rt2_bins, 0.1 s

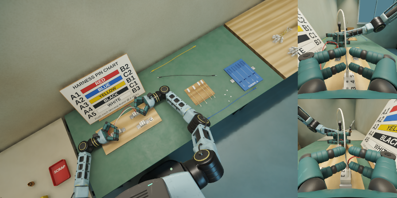R 526 -111 91, 0 100 9, 100 0 0, 4, tips 19 -10 108, 19 10 109, -19 10 109, -19 -10 109. L 482 24 91, -1 -100 9, -100 1 0, 4, tips 19 11 109, 19 -10 109, -19 -10 109, -19 10 109. Base. Camera 126 -109 1056, 39 -11 -92, -51 -85 -12

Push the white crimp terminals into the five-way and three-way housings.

0 131 128 132 128 128 128 231 128 128 128 128 128 128 128 128 128 128 128 128 131 128 131 128 128 128 231 128 128 128 128 128 128 128 128 128 128 128 128 128 128 128
